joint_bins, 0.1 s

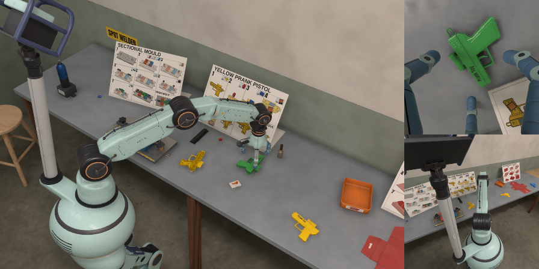R joints 35 58 48 6 67 -67, 539 -384 65, 0 1 -100, 86 50 0, 100, tips 0 -58 147, 50 29 147, -50 29 146. Torso joints 254. Base. Camera -675 -955 1444, 59 42 -68, 58 -82 0

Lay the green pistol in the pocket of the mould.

128 130 128 128 125 130 179 128 128 128 128 128 128 128 128 128 128 128 128 128
